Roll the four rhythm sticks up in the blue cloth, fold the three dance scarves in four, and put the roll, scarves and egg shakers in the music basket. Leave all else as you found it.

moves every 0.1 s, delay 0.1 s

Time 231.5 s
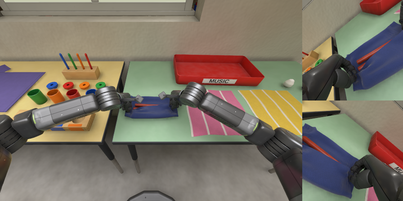C547 R529626353493600500496499600000t515544622i521556625m504555624r487552622l473554609e600594287 L472626349507600501498501400000t516457623i521442626m504443625r487447622l473445609e397581288 E500540

R501492497 L500494499m500503499
R500490497499500500500 L500493499499500500500m500503499
R501490496498500500500 L501492498498500500500r500501500
R501489496 L500491498
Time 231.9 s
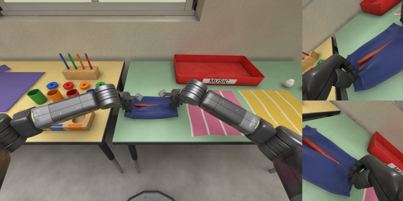C547 R529623352493600499496501600000t515544622i521556625m504555624r487552622l473554609e600593287 L472624349507600500498500400000t516457623i521443625m504444625r487448622l473446609e397580289 E500540

R500489496499500500500e502492504 L500491498499500500500
R501489495499500500500 L500492497499501500500
R501489495498500500500 L500492497498501500500
R501489496498500500500 L500492497498500500500
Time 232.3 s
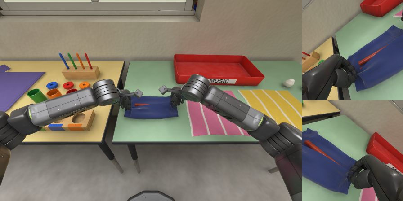C547 R529618350493600497496503600000t515544622i521556625m504555624r487552622l473554609e600589289 L472620348507600497497497400000t516457623i521443625m504445625r487449622l473446609e397578290 E500540

R501489496498500499500 L499491497498500500500
R501490495498500499500 L500491497498500500500
R501489495498500500500 L499491497498500500500
R501489495498500500500 L500492496497500500500
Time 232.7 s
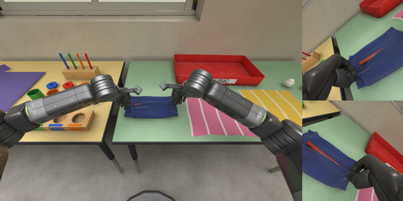C547 R530614349494600494496506600000t515545622i521556625m504555624r487552622l473554609e600588290 L472617347507600495497495400000t516457623i521443625m504445625r487449622l473446609e397576290 E500540

R501489495497500500500 L500492496
R501490495 L500492496498500500500
R501491496498500500500 L499493496498500500500
R501492496 L499494497498500500500
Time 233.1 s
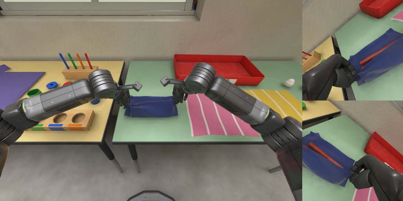C547 R530610347494599491496509600000t515545622i521556625m504555624r487552622l473554609e600586291 L472614346507599491497492400000t516457623i521443625m504445625r487449622l473446609e397575291 E500540

R501494497498500500500 L500495497
R501496498 L500497498499500500500
hold
hold
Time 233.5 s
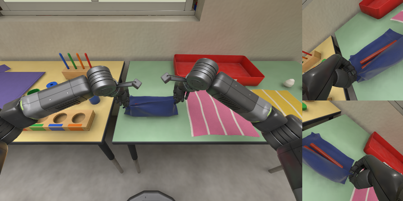C547 R531607346494599489496511599000t515545622i521556625m504555624r487552622l473554609e600584292 L472612345507599489497490401000t516457623i521443625m504445625r487449622l473446609e397574291 E500540

L500500499
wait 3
L500500499
L500499499
hold
